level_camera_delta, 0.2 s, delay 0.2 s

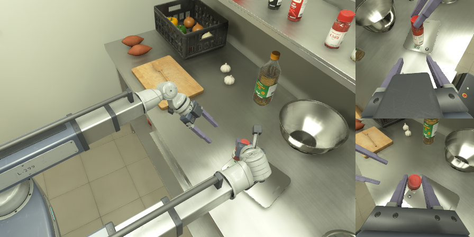R 221 737 534, 12 63 77, 96 13 -25, 38. L 112 756 600, 68 71 -19, -40 13 -91, 64. Camera 907, -1 75 66, 100 2 0

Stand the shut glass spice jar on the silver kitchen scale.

R562518455487495490491 L500500500
